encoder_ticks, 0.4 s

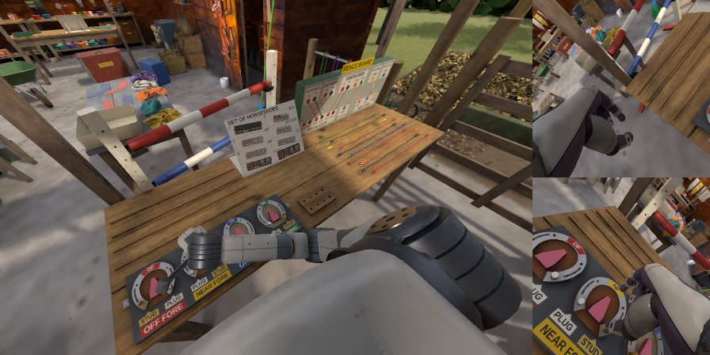R joints 20 13 -60 118 -3 -90 47, 408 33 979, 2 1 -100, 96 27 2, 34, tips 15 13 125, 15 81 126, 6 43 74, -10 41 64, -22 39 59. L joints 64 81 -56 106 86 -62 4, 529 399 1198, 0 0 -100, -94 35 0, 10, tips 15 -29 125, 15 -65 125, 7 -43 74, -10 -40 66, -21 -39 59. Torso joints 864. Base. Camera 114 -43 1574, 55 -37 -75, -55 -83 0
2276,2198,1370,3392,2011,1025,2584,34,15,13,125,15,81,126,6,43,74,-10,41,64,-22,39,59,2779,2966,1407,3249,3029,1343,2089,10,15,-29,125,15,-65,125,7,-43,74,-10,-40,66,-21,-39,59,864,0,0,2048

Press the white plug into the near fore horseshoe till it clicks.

2311,2343,1540,3526,2216,979,2494,39,15,9,124,15,84,125,6,44,74,-10,40,66,-22,39,60,2779,2967,1407,3251,3028,1343,2090,10,16,-28,125,15,-64,125,7,-43,75,-10,-40,66,-21,-38,59,864,0,0,2048
